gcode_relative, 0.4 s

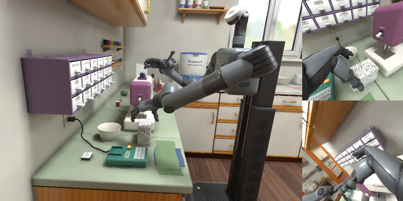R 507 -58 385, 0 99 -14, 99 2 17, 96, tips 17 -13 122, 29 106 124, 6 107 125, -18 107 121. L 545 231 142, 2 -45 -89, -99 12 -9, 96, tips 17 11 123, 29 -104 124, 6 -104 125, -18 -104 121. Camera 502 1168 477, 2 -97 -25, -100 -3 4

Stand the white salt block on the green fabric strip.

T1 G91 G1 X0.0 Y-0.1 Z0.0
T2 G91 G1 X6.2 Y-14.6 Z1.0 A-1.2 B1.6 C6.1 S96.0
